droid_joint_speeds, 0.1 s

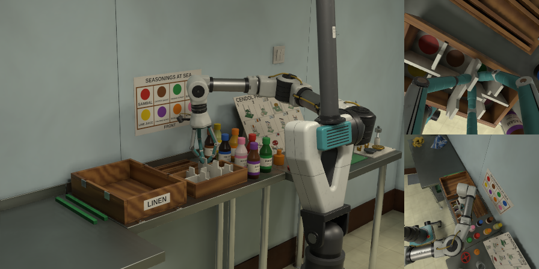R joints 107 17 -93 75 -86 98 -36, 604 -10 912, 1 -13 -99, 6 -99 13, 10, tips 0 -6 199, 11 8 199, -11 8 199. Torso joints 246. Base. Camera -880 1228 1555, 74 -61 -27, -64 -77 1

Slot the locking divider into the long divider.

[-0.06, 0.01, -0.03, 0.02, -0.05, -0.06, 0.01, 1.00, 0.000, 0.000, 0.000, 0.000, 0.000, 0.000, 0.000, 0.000, 0.000, 0.000, 0.000, 0.000, 0.00]
